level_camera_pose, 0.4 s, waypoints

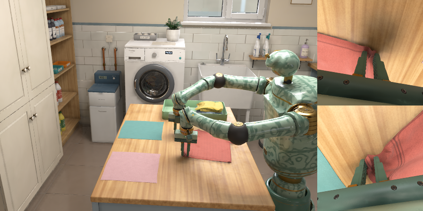R 122 763 1550, 0 100 0, 99 0 -16, 18. L 145 763 1311, 0 100 1, -99 0 16, 16. Base. Camera 778, 0 36 93, 100 -1 0
R531691638500600500599500484018 L536691578500600501401500516016 B500500500

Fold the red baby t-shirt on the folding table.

R531691638500600500599500484009 L537691578500600501401500516008
